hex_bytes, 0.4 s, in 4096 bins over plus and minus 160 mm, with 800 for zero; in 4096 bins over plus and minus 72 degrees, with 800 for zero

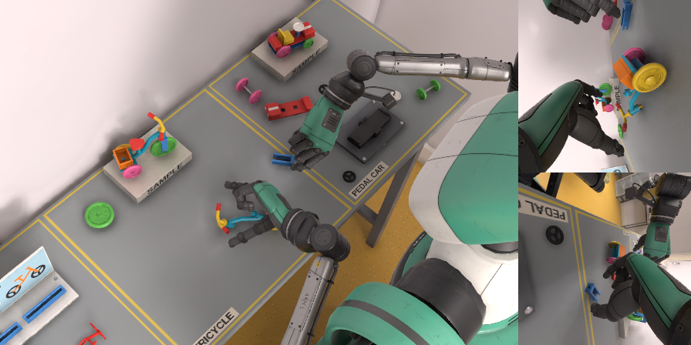R 153 1236 788, -54 84 7, -12 1 -99, 33, tips 15 14 124, 16 80 126, 6 44 75, -10 40 66, -22 39 60. L 23 1205 629, -83 55 1, 10 16 -98, 68, tips 15 9 124, 15 -104 124, 6 -44 74, -10 -40 66, -22 -39 59. Base. Camera 1277, 5 86 51, 100 -6 0

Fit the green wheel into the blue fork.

8038008047F880B805A698008008008008008008008008008008008008008008006C07AE8397DC84880971D80379180E7FD88D8188008007F2800800800800800800800800800
